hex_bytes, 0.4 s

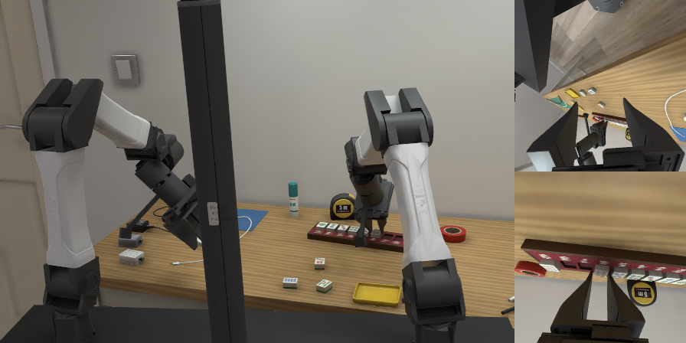R 248 600 1324, 31 74 59, -89 2 45, 25. L -155 520 1135, 66 75 -6, -46 46 76, 75. Camera 634, -2 31 95, 100 6 0

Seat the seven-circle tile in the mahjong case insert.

8C88964C67688B476374B800800800800800800000
